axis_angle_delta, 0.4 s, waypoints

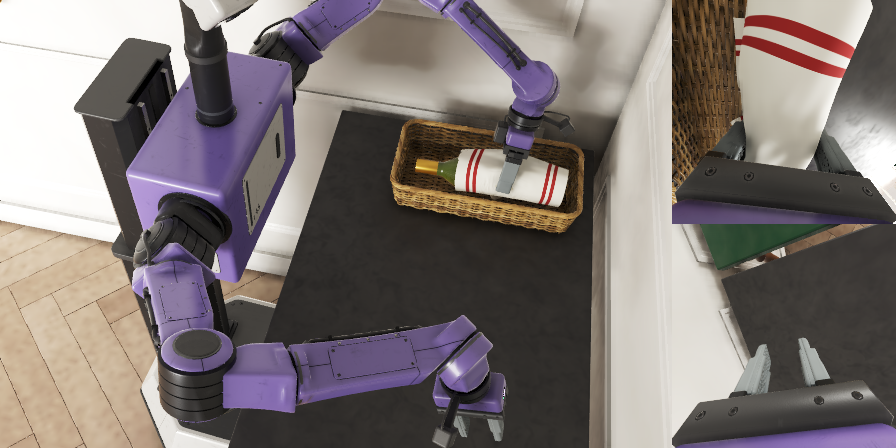R 583 -321 937, 31 0 -95, -95 -1 -31, 41. L 548 265 874, -8 -30 -95, 5 -95 29, 75. Base. Camera 497 -831 1992, -17 61 -78, 96 28 0

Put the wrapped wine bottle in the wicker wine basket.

right position: -0.1 -0.1 0.1; rotation: 0.42 -0.91 -0.01 0.1
left position: -0.2 3.2 -3.9; rotation: 1.00 0.05 0.02 9.3; gripper: 6.6
base: 0.0 0.0 0.0
